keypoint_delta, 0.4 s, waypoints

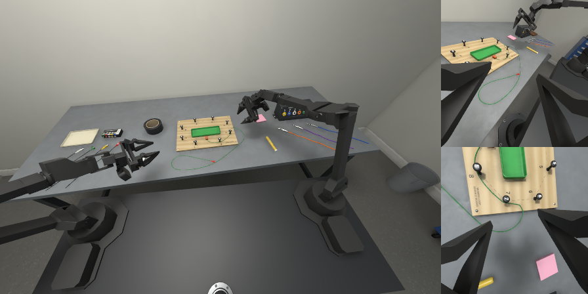R 120 559 687, -44 88 19, -27 -34 90, 66. L -277 472 384, 76 30 58, 62 -7 -78, 66. Camera 1502, 0 77 64, 100 0 0

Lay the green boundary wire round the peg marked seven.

done
